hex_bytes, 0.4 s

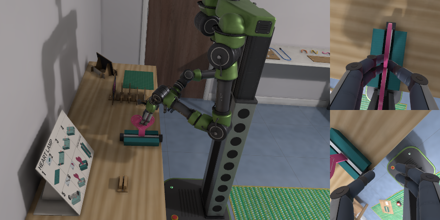R 114 966 1563, -25 95 -18, 58 29 76, 39, tips 0 -28 145, 12 28 147, -12 28 147. L -30 968 1413, -34 93 -12, -12 8 99, 0, tips 0 10 144, 12 -6 146, -12 -6 146. Base. Camera 1098, 5 53 85, 100 -10 0

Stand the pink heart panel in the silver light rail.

800800800800800800AFD8008008008008008008008008007DF80A853800800800FEE800800800800800800800800800800800800
